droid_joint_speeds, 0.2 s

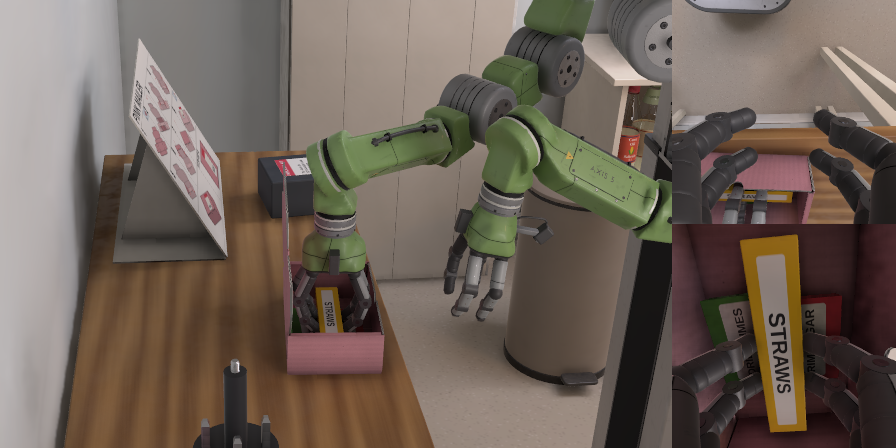R joints -40 17 46 33 39 -117 -97, 484 136 36, 0 0 -100, -100 7 0, 31, tips 18 -26 146, 18 21 146, -18 23 146, -18 -24 147. L joints -4 -55 47 126 48 -133 -37, 295 187 97, 21 0 -98, -1 100 0, 44, tips 19 30 147, 18 -30 146, -18 -30 147, -18 30 147. Torso joints 696. Base. Camera 612 1482 866, -9 -89 -45, -100 8 3

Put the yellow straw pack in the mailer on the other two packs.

[0.01, -0.03, 0.02, 0.01, 0.01, -0.01, 0.00, 0.87, 0.000, 0.000, 0.000, 0.000, 0.000, 0.000, 0.000, 0.000, 0.000, 0.000, 0.000, 0.000, 0.00, 0.00, 0.00, 0.00, 0.00, 0.00, 0.00, 0.65, 0.000, 0.000, 0.000, 0.000, 0.000, 0.000, 0.000, 0.000, 0.000, 0.000, 0.000, 0.000, 0.000, 0.000, 0.000, 0.00]
